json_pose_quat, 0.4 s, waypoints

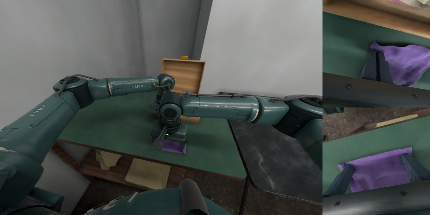R 352 44 13, 1 0 -100, -1 100 0, 95. L 449 88 15, -23 0 -97, 0 -100 0, 4. Base. Head 13 39. Camera 112 19 406, 76 17 -63, 22 -98 0
{"right": {"position": [0.352, 0.044, 0.013], "rotation": [0.007, -0.003, 1.000, 0.000], "gripper": 0.095}, "left": {"position": [0.449, 0.088, 0.015], "rotation": [0.000, 0.993, 0.002, -0.118], "gripper": 0.004}, "base": [0.000, 0.000, 0.000], "head": [0.220, 0.680]}

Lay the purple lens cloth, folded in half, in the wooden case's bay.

{"right": {"position": [0.352, 0.043, 0.011], "rotation": [0.006, -0.003, 1.000, 0.000]}, "left": {"position": [0.457, 0.090, 0.012], "rotation": [-0.001, 0.993, 0.002, -0.116], "gripper": 0.007}, "head": [0.222, 0.680]}
